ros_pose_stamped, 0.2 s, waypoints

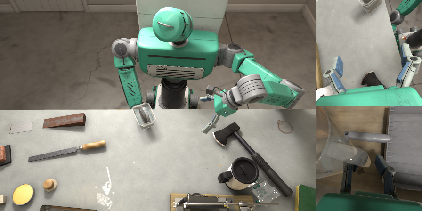R 511 126 302, 64 23 -74, 5 -96 -26, 30. L 477 112 1031, 2 -59 -81, -100 -4 0, 116. Base. Camera 933 -11 1794, -54 -5 -84, -9 100 0
right_pose: {position: {x: 0.5109, y: 0.1262, z: 0.3022}, orientation: {x: -0.931, y: 0.021, z: -0.339, w: 0.133}}
right_gripper: {position: 0.0301}
left_pose: {position: {x: 0.4770, y: 0.1116, z: 1.0313}, orientation: {x: 0.685, y: -0.660, z: 0.221, w: 0.215}}
left_gripper: {position: 0.1160}
base: {forward: 0.0000, left: 0.0000, turn_left: 0.000}

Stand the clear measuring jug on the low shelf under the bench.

right_pose: {position: {x: 0.5038, y: 0.1266, z: 0.3104}, orientation: {x: -0.931, y: 0.021, z: -0.339, w: 0.132}}
left_pose: {position: {x: 0.4768, y: 0.1116, z: 1.0314}, orientation: {x: 0.685, y: -0.660, z: 0.221, w: 0.214}}
base: {forward: 0.0000, left: -0.0001, turn_left: 0.000}
